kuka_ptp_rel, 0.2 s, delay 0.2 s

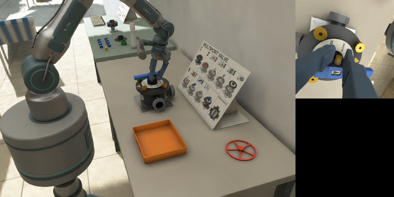R joints -20 36 100 4 59 -79, 498 183 162, -25 -3 -97, -96 -11 26, 21. Torso joints 259. Base. Camera 311 -936 749, 12 84 -53, 98 -17 -5

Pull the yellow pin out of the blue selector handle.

PTP_REL {A1 0.01, A2 0.19, A3 -0.15, A4 -0.02, A5 0.12, A6 0.02}
GRIP(16.9)
